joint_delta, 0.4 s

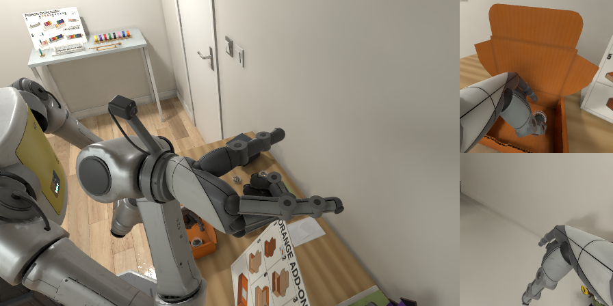R joints 41 49 12 137 -11 -105 121, 514 -506 691, 99 -10 12, -10 -100 -1, 74, tips 9 -10 133, 16 112 134, 6 47 81, -11 43 71. L joints 25 14 -84 109 -27 -88 136, 442 -115 53, 32 -56 -76, -87 -49 0, 32, tips 13 -17 134, 17 -83 136, 7 -47 80, -11 -43 71. Torso joints 849. Base. Camera 364 -690 908, 27 70 -66, 92 -39 -4

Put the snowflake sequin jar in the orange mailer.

R501500499501500498500501t500500500i500500500m501500501r500500500 L471538504642475381458499t501500500i500500500r500500500 B500500500
